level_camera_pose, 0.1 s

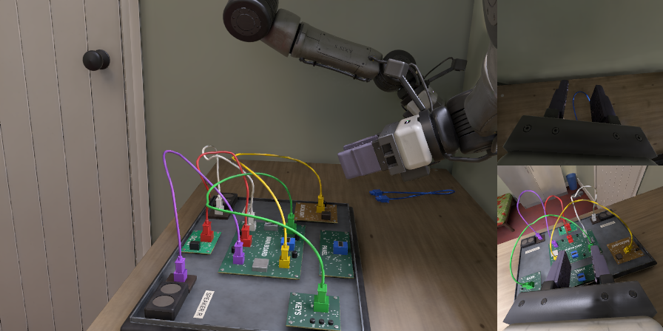R 150 178 657, -85 40 33, 36 0 93, 36. L 425 202 982, 68 68 -28, -38 0 -93, 39. Base. Camera 344, 0 27 96, 100 -1 0
R537544414415540533536500593036 L606551495568568472462500407039 B500500500

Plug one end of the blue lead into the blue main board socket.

R537551414 L606557495568568472462500407039
